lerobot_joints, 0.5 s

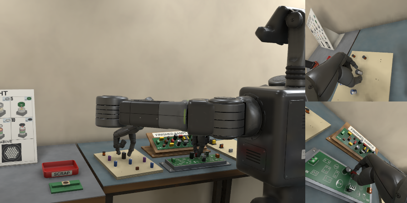R joints 100 12 -109 108 48 -80 107, 475 26 839, 6 -1 -100, 100 -2 6, 0, tips 17 38 124, 18 56 125, 6 45 63, -10 43 56, -22 41 51. L joints 89 50 -94 98 48 -89 103, 555 323 839, 0 0 -100, -63 -78 0, 15, tips 15 -25 125, 15 -68 126, 7 -43 74, -10 -40 66, -21 -40 59. Torso joints 232. Camera -658 727 1301, 90 -38 -19, -38 -92 6
{"right_j1.pos": 100.2, "right_j2.pos": 12.1, "right_j3.pos": -109.5, "right_j4.pos": 107.7, "right_j5.pos": 47.8, "right_j6.pos": -79.8, "right_j7.pos": 106.8, "right_grip.pos": 0, "right_thumb_x.pos": 16.6, "right_thumb_y.pos": 37.7, "right_thumb_z.pos": 123.9, "right_index_x.pos": 17.5, "right_index_y.pos": 56.0, "right_index_z.pos": 125.3, "right_middle_x.pos": 6.4, "right_middle_y.pos": 44.7, "right_middle_z.pos": 63.1, "right_ring_x.pos": -10.5, "right_ring_y.pos": 43.0, "right_ring_z.pos": 55.7, "right_little_x.pos": -22.0, "right_little_y.pos": 41.5, "right_little_z.pos": 50.6, "left_j1.pos": 89.4, "left_j2.pos": 49.9, "left_j3.pos": -94.3, "left_j4.pos": 97.8, "left_j5.pos": 48.4, "left_j6.pos": -88.9, "left_j7.pos": 102.8, "left_grip.pos": 16, "left_thumb_x.pos": 15.2, "left_thumb_y.pos": -25.5, "left_thumb_z.pos": 124.7, "left_index_x.pos": 15.1, "left_index_y.pos": -67.9, "left_index_z.pos": 126.0, "left_middle_x.pos": 6.5, "left_middle_y.pos": -43.2, "left_middle_z.pos": 73.7, "left_ring_x.pos": -9.8, "left_ring_y.pos": -40.4, "left_ring_z.pos": 65.7, "left_little_x.pos": -21.5, "left_little_y.pos": -39.5, "left_little_z.pos": 59.1, "t1.pos": 232.1}

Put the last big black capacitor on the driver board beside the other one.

{"right_j1.pos": 100.0, "right_j2.pos": 12.1, "right_j3.pos": -109.6, "right_j4.pos": 107.6, "right_j5.pos": 47.5, "right_j6.pos": -79.7, "right_j7.pos": 106.9, "right_grip.pos": 0, "right_thumb_x.pos": 19.0, "right_thumb_y.pos": 49.2, "right_thumb_z.pos": 119.5, "right_index_x.pos": 18.3, "right_index_y.pos": 44.4, "right_index_z.pos": 120.7, "right_middle_x.pos": 6.3, "right_middle_y.pos": 44.8, "right_middle_z.pos": 63.0, "right_ring_x.pos": -10.7, "right_ring_y.pos": 43.2, "right_ring_z.pos": 55.3, "right_little_x.pos": -21.4, "right_little_y.pos": 41.0, "right_little_z.pos": 50.9, "left_j1.pos": 89.4, "left_j2.pos": 49.9, "left_j3.pos": -94.3, "left_j4.pos": 97.8, "left_j5.pos": 48.4, "left_j6.pos": -88.9, "left_j7.pos": 102.8, "left_grip.pos": 14, "left_thumb_x.pos": 15.3, "left_thumb_y.pos": -28.4, "left_thumb_z.pos": 124.7, "left_index_x.pos": 15.5, "left_index_y.pos": -64.4, "left_index_z.pos": 126.0, "left_middle_x.pos": 6.5, "left_middle_y.pos": -43.2, "left_middle_z.pos": 73.8, "left_ring_x.pos": -9.9, "left_ring_y.pos": -40.4, "left_ring_z.pos": 65.2, "left_little_x.pos": -21.3, "left_little_y.pos": -39.5, "left_little_z.pos": 58.7, "t1.pos": 232.1}
